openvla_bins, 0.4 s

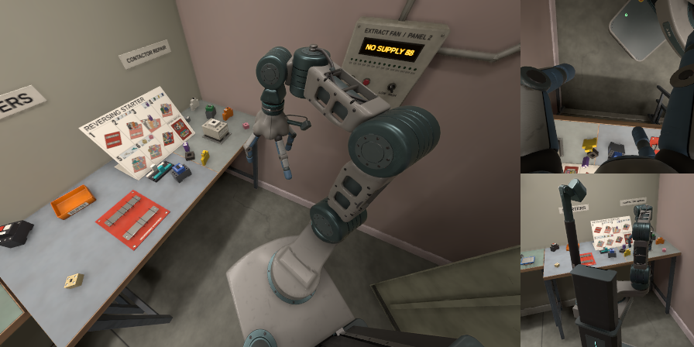R 33 -72 593, 0 63 78, -92 31 -25, 122, tips 0 -71 157, 124 0 138, 0 71 158, -124 0 138. Base. Camera 697, 0 -63 -78

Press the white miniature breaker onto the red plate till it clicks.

127 128 127 128 128 128 196 128 128 128 128 128 128 128 128 128 128 128 128 148 128 119
